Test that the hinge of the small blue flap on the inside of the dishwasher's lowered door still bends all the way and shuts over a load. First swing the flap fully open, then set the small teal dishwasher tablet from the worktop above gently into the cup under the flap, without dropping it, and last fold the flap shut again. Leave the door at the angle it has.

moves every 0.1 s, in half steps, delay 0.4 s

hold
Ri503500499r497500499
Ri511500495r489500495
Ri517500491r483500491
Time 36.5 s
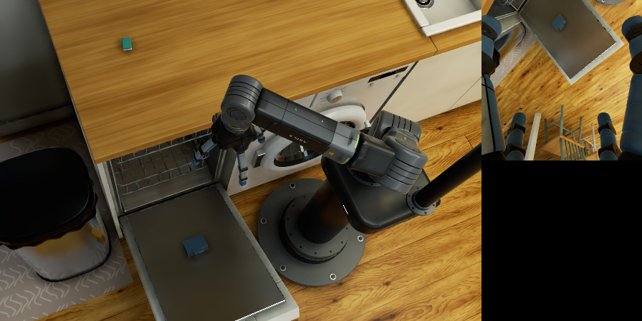C566 R535801387500600500539500408150t500414647i586500647m500586647r414500647e621759365

Ri520500489r480500489
hold
Ri513500491r487500491
Ri507500494r493500494
hold
Ri504500496r496500496
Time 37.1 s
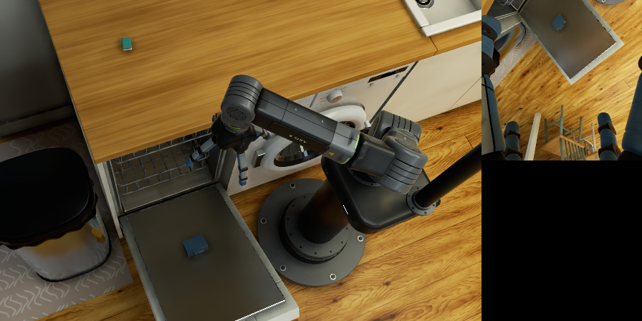C566 R535801387500600500539500408150t500414647i601500640m500586647r399500640e621759365

hold
R500498500500500502500
R498496500499498504500
R496494499499496508500
R494492501498494512500
R494490501498494514500
R492486501497492518500
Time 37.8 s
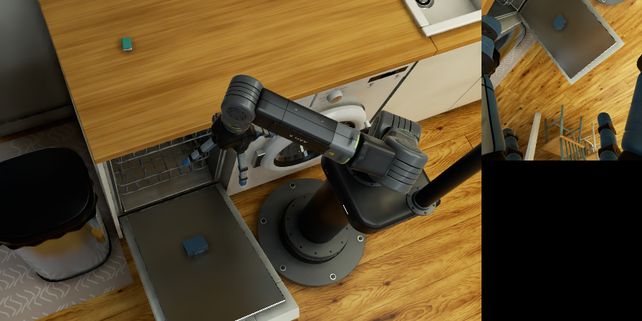C566 R535800387500600500539500408150t500414647i611500633m500586647r389500633e621759365

R490484500498490522500
R489482502498488524500
R487480504498488526500e543480509
R487478508495488530500e546478516
R484476510495488532500e550476518
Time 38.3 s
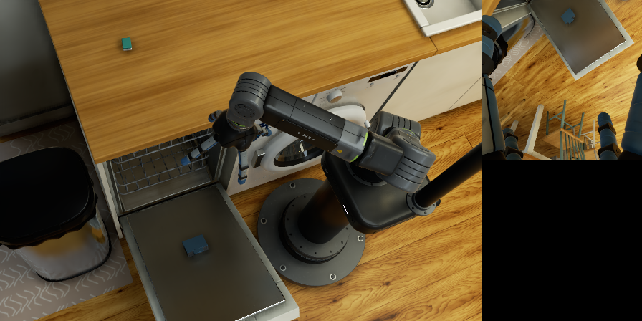C566 R533798387490599498544503410150t500414647i611500633m500586647r389500633e625758365

R484476512497488534500e552478518
R484476514497488534500e551478522
R483478518496488536500e552478527
R482482521496490536500e552478531
R481486527496492536500e551478537
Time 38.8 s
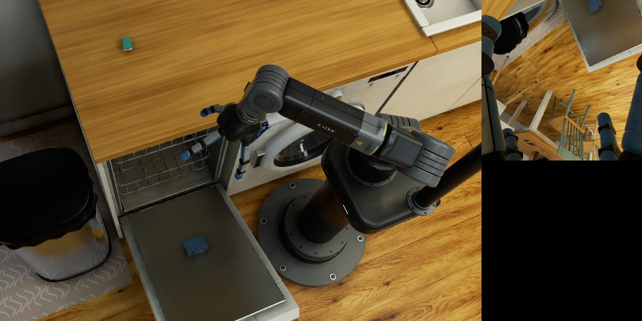C566 R530794388471596494550510414150t500414647i611500633m500586647r389500633e634754368

R483492530499494534500e548478540
R482500534499494534500e543478545
R484510536499496532500e541478549
R485522542499498528500e534480552
R487532542502500527500e528480555
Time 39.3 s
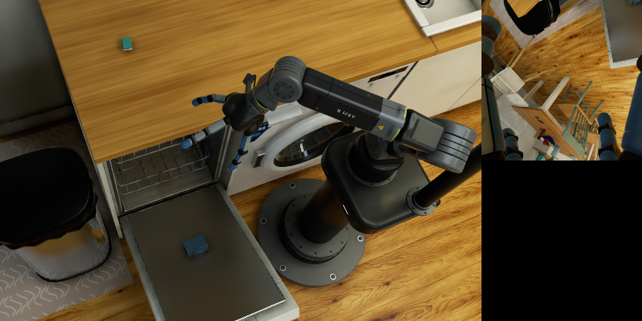C566 R525789393446583488552522418150t500414647i611500633m500586647r389500633e645749374

R489546545504502523500e523482556
R491560541503504519500e515482559
R494574538502506514500e504484561
R497592530499508508500e493484566
R501612518494510501500e476484571
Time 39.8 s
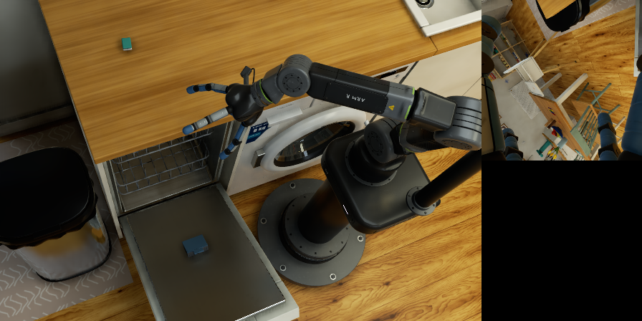C566 R521792401429569486548533419150t500414647i611500633m500586647r389500633e653744384

R506636503485512492500e458486574
R512654486476512484500e440490573
R521662473472514475500e426496567
R530660462470516471500
R538656455471518467500
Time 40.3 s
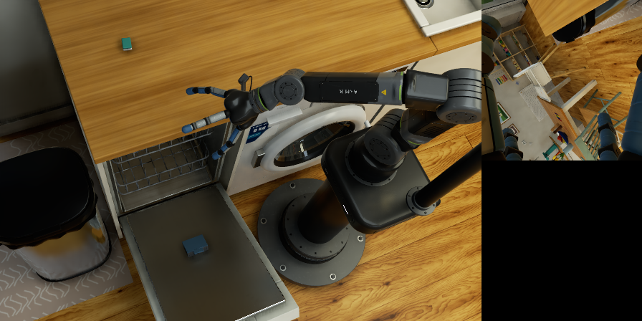C566 R519808408424564489542537417150t500414647i611500633m500586647r389500633e653740398

R546652451471518465500e412514543
R554646452474518463500e411518534
R562640453478516462500e415522525
R569632459482516463500e418526519
R575624461486516463500e421528512
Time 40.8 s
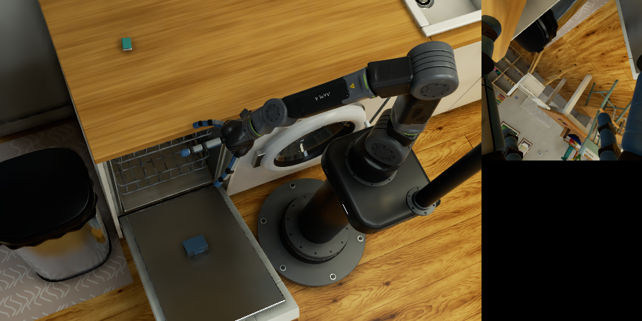C566 R525845401436575483535509407150t500414647i611500633m500586647r389500633e638740413

R578616466490516464500e426530506
R582608471494514465500e431530501
R583598475495514467500e435532500
R580586481499512469500e442530497
R578576484501510472500e448530494
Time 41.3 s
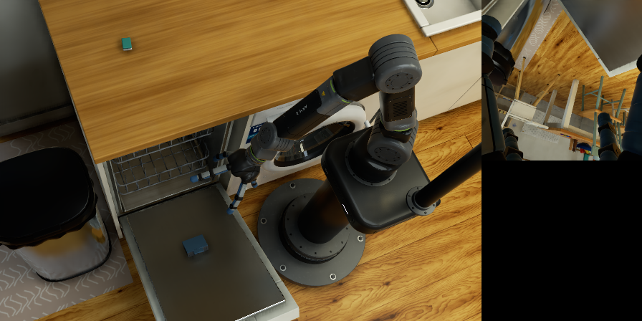C566 R540875391456587478522487403150t500414647i611500633m500586647r389500633e619744419

R571566487500508474500e455528493
R564556490502508478500
R556546493501506480500
R547536495503506484500
R537528498502504488500e481514493
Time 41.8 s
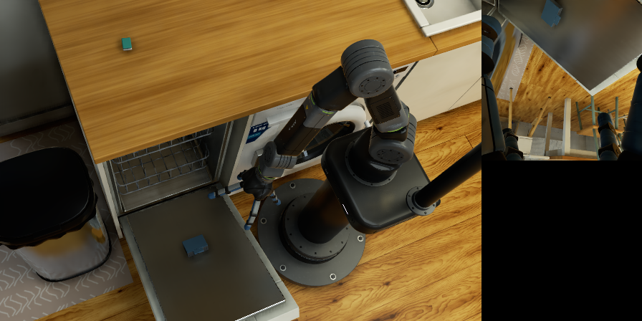C566 R557894386475594479509481402150t500414647i611500633m500586647r389500633e606751419

R527518498501502492500
R514510498
R506506499500500498500
hold
hold
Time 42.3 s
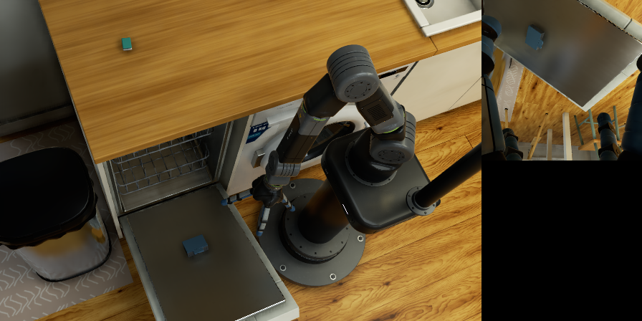C566 R568903385486597481503481402150t500414647i611500633m500586647r389500633e599755417

R500500500
hold
Rt500502500m500498500e498502512
R500508498502498500500t500508500m500492500e495502479
R494514499502496500500t500512500m500488500e496502439
R488516496504494503500t500511500m500489500
R484520497503492507500t500509500m500489500e495510416
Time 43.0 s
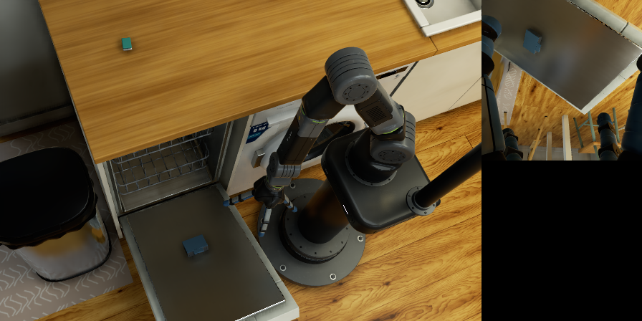C566 R570904385487597481502481402150t500414647i611500633m500586647r389500633e598756416

R477534494507486509500t500506500m500489500e485526404
R465550492510480514500t500505500m500489500e475544393
R455562493514474514500t500505500m500489500e470560388
R445580491517468519500t500507500m500489500e470584370
R437596490521462522500t500507500m500489500e476610350
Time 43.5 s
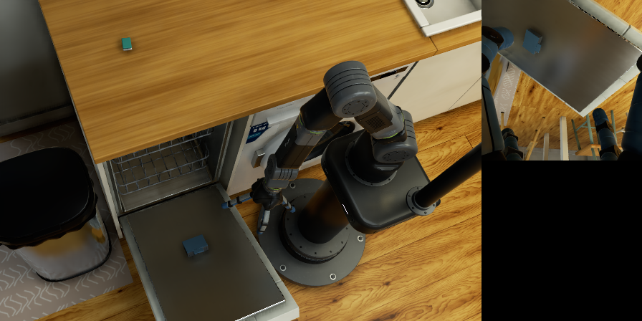C566 R568907385488598482505483402128t500428647i611500633m500572647r389500633e597757406

R429608487522458526500t500508500m500489500
R427610488522456526500t500508500m500489500
R427612486522454526500t500508500m500488500
R427612486522454526500t500508500m500488500
R427614486522454526500t500508500m500494500
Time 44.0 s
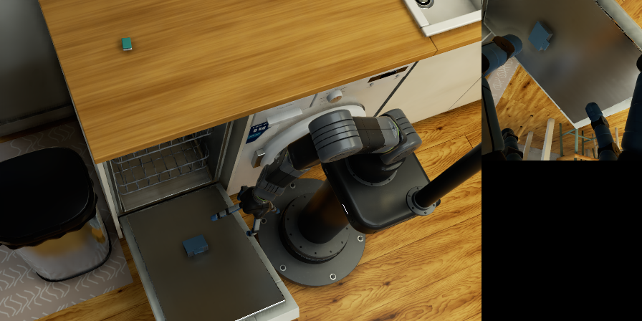C566 R559922383480597488526494404102t500437647i611500633m500556647r389500633e590771381

R429614487522456526500t500511500m500495500
R433612487522458524500t500512500
R439604488521460524500t500503499m500493498
R451582490515468519500t500512497i502500498m500480494r498500498
R467558493510478514500t500504500i504500496m500500499r496500496
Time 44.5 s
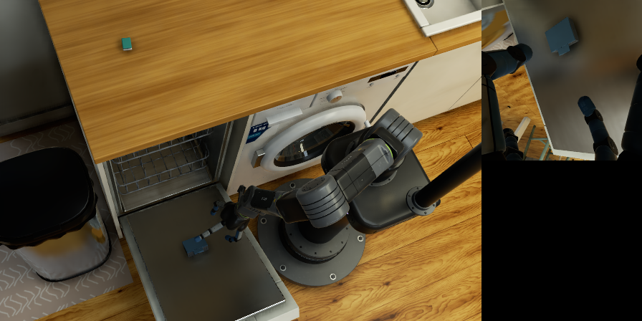C566 R544943381467594494554514417077t500448647i611500633m500541647r389500633e591804355

R482532497507488507500t500510498i503500498m500491497r497500498
R494516499t500499501i504500496m500510503r496500496
Rm500507502
Ri503500497r497500497
hold
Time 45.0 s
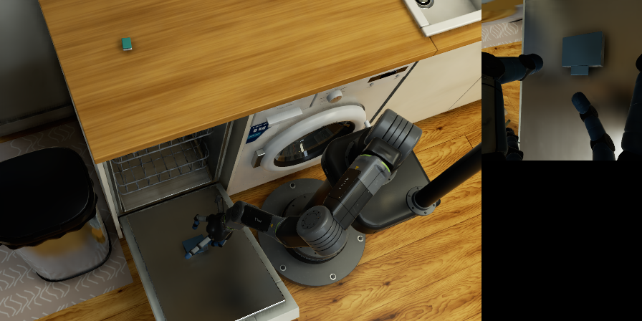C566 R529965378453588495572536440047t500464645i610500633m500527644r390500633e599834348

hold
R501518496498500500500
R501538492
R505562485
R505574479498502500500
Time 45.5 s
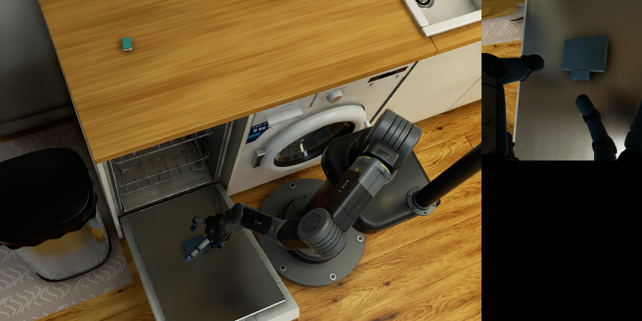C566 R528967378452587496573538443057t500463646i614500629m500537646r386500629e600837348

R506570477
R501560480498500500500
R492544487
R483532495
R475522504
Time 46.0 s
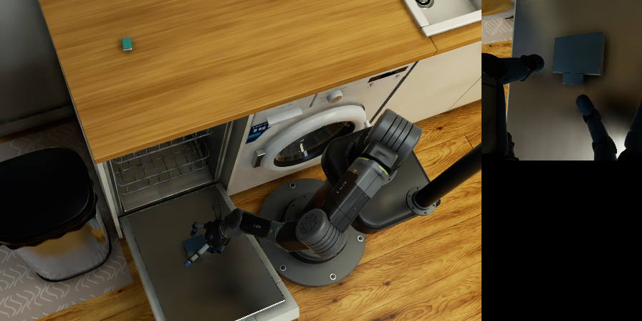C566 R529978375452587495573537442058t500463646i614500629m500537646r386500629e600845350

R470512511
R470496522
R475480528
R480470537
R481468545
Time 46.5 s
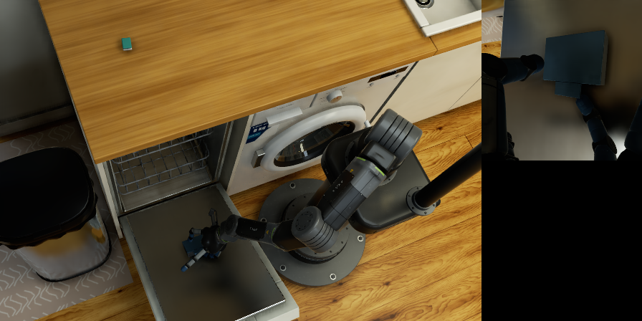C566 R526986373452588494573536442058t500463646i614500629m500537646r386500629e599853355

R482472552
R483480554
R484492560
R486504559
R488514561
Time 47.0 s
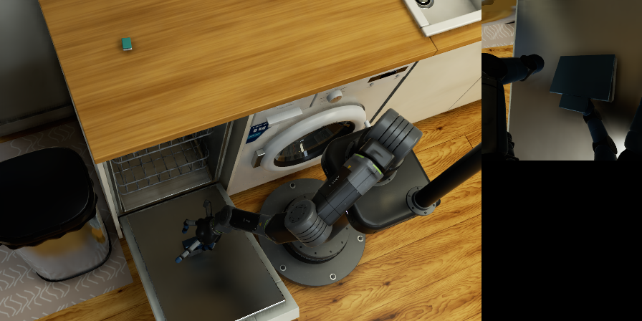C566 R521982381452587494573536442059t500463646i614500629m500538647r386500629e594850358

R491522557
R491530553
R494540548e484534548
R494548539e481534556
R495552530e480532560
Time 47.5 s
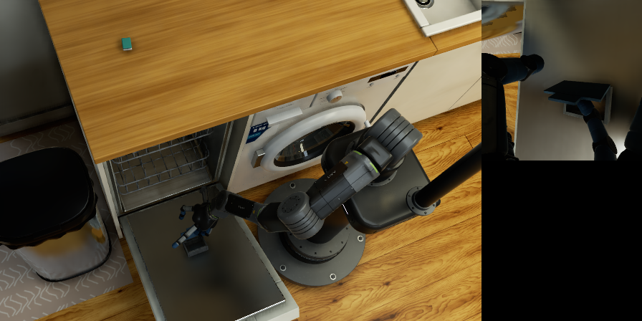C566 R518981393452588494573536442059t500463646i614500629m500538647r386500629e589851364

R495552519e485532558
R498550510e489530553
R499540504e493524541
R500528500e495516530
hold
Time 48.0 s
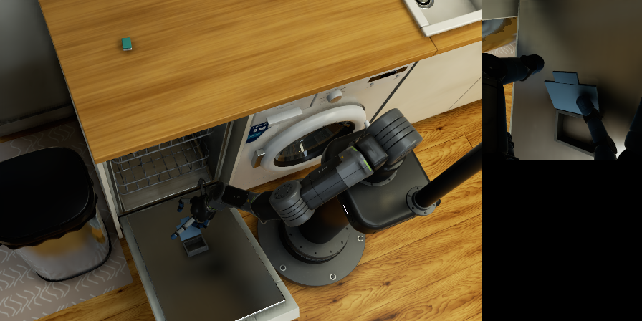C566 R516991402452588494573536442059t500463646i614500629m500538647r386500629e585858374

R500506498
R500502498
hold
hold
R501484496t500504500m500496500
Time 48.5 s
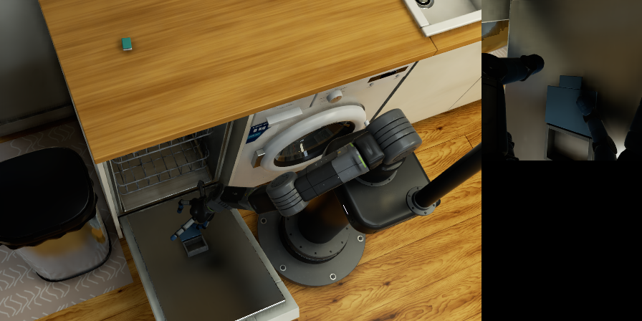C566 R516998403452587494573536442058t500463646i614500629m500538647r386500629e584862383

R503464492
R505432483t500504500m500495500
R508404477502496498500t500504500m500495500
R509382469505488497500t500504500m500496500
R509372467507480495500t500507498i498500502m500490497r502500502
R508368465509474493500t500501500i501500500m500499500r499500500
R508366465509470493500t500505498i499500501m500491497r501500501
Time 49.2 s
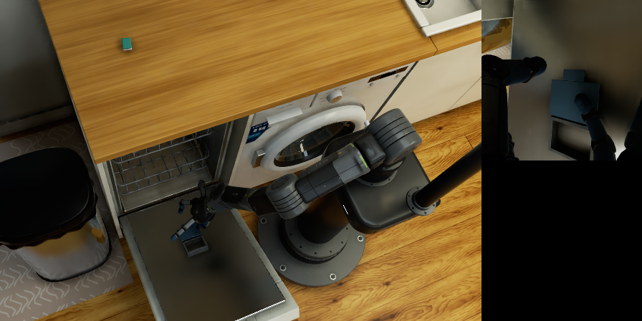C566 R517992402452587494573536442050t500467646i614500629m500533646r386500629e583857379

R506364462509468493500t500512496i495500504m500483493r505500504
R508364465511468492500t500501500i499500500m500498500r501500500
R506362464511470492500t500495502i504500496m500508503r496500496
R505362466511472494500i506500495m500513505r494500495
R503362468511474496500
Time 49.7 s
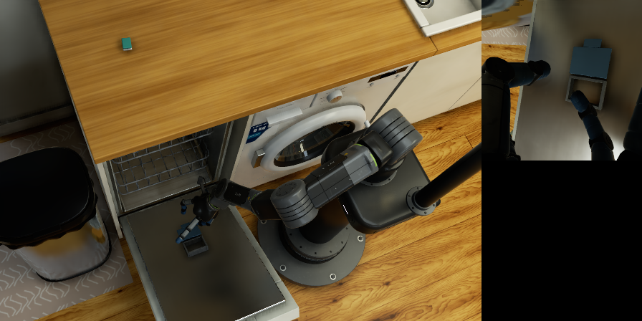C566 R518965394455589492581537455038t500472645i615500629m500527645r385500629e582832365

R501364470511476496500i503500497r497500497
R498362473511478496500i502500498r498500498
R496362475509480497500
R496362475508482499500e556388519
R494362477510484502500e567404511
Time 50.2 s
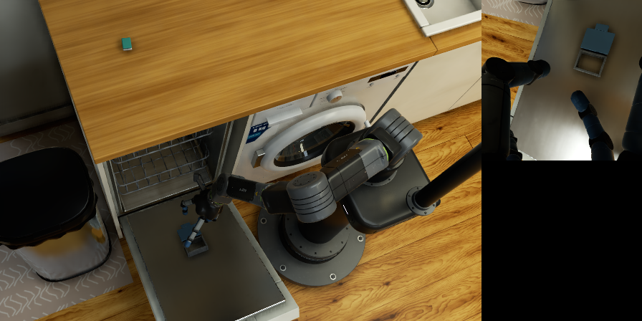C566 R520939387461591490590536474040t500471646i611500632m500527646r388500632e586803361

R491362478510488502500e575418500
R491362480510490502500e578430494
R491360480508492503500e581442491
R491362482508492503500
R488364486507494505500
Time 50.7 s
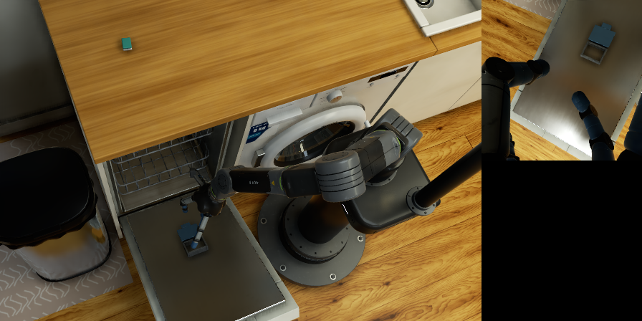C566 R519906381463593491593536492042t500471646i614500630m500529646r386500630e597777365

R485368490509494506500
R483374495509494506500
R482380501507494505500
R478390513508496503500
R474398522508496503500
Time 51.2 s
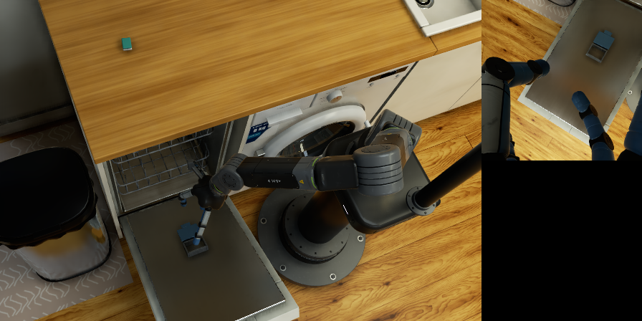C566 R517876377461592494592539501042t500471646i614500630m500529646r386500630e614764364

R470410534510496504500
R467418541509496506500
R463426551509498506500
R460434560507498505500
R458444572507498505500
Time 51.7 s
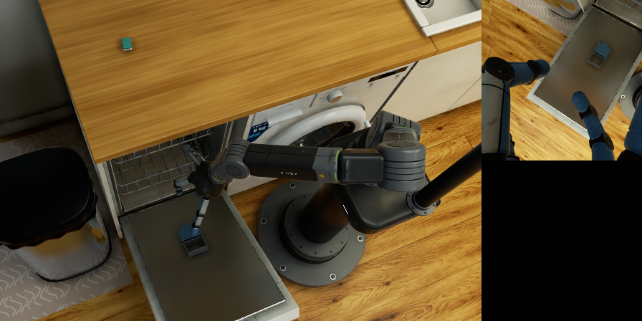C566 R513850378458591498590542507042t500471646i614500630m500529646r386500630e623759365

R454454582509498506500
R451464591509498506500
R448472599509498506500
R444480610509498506500
R441488616509498506500
